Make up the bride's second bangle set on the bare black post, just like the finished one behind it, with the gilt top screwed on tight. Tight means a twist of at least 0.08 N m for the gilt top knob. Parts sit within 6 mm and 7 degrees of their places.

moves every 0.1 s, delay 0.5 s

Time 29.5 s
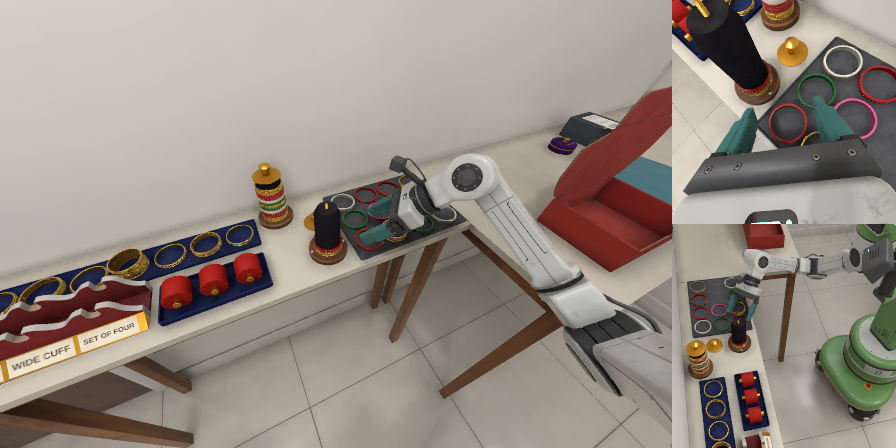C545 R517603351432571519526500596078e604598283

hold
hold
R500500500500500500486
hold
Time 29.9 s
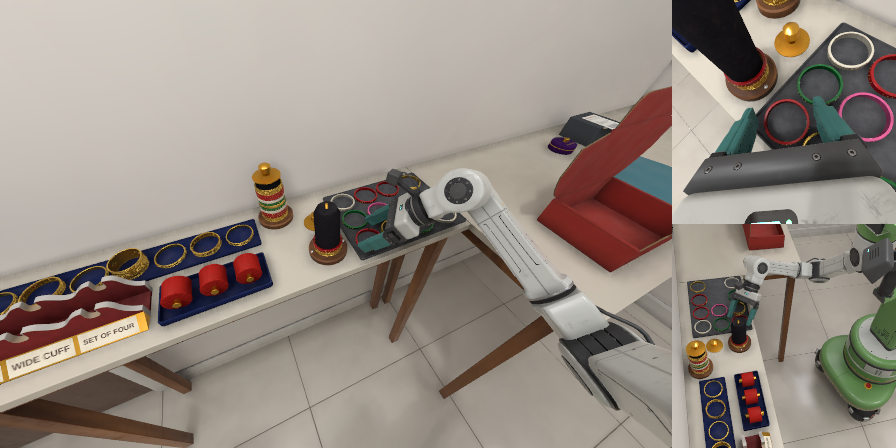C545 R517612351432571519526500596078e602601279

hold
hold
hold
hold
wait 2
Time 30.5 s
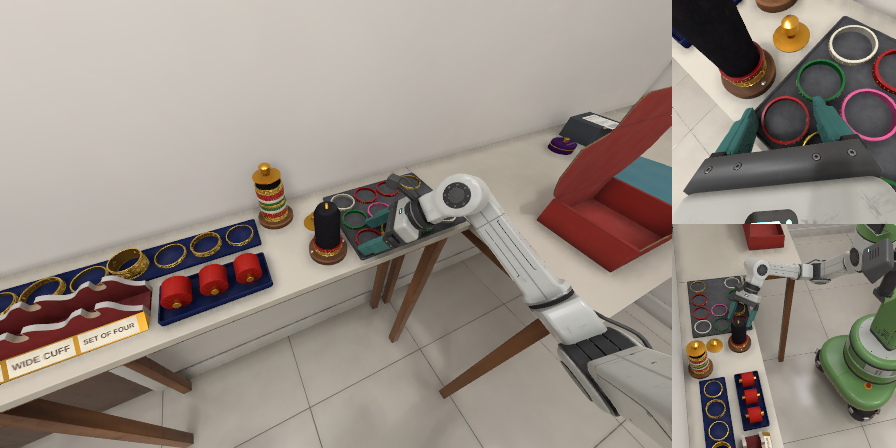C545 R517613351432571519526500596078e601602278

R500487500
R500472500e504490513
R499458499
R499450499
R499447499
R496447499500499500500
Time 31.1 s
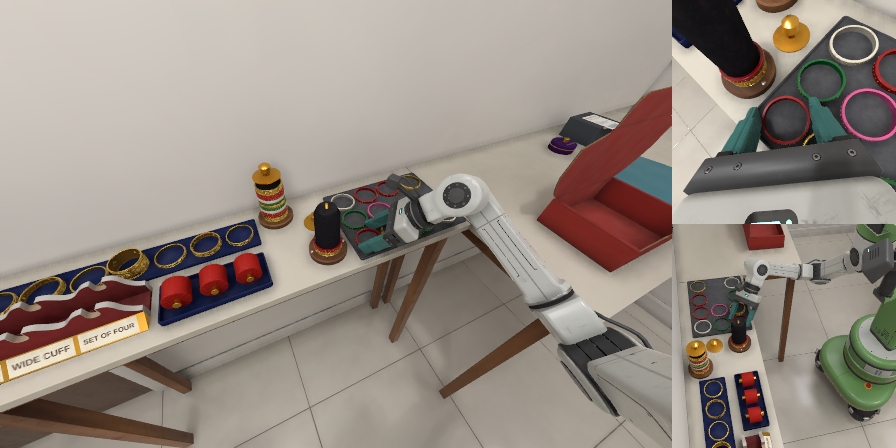C545 R517613351432571519526500596067e601602278

R484453496500495500500
R471462493500491501500
R459479489500488501500
R453492487500486501500
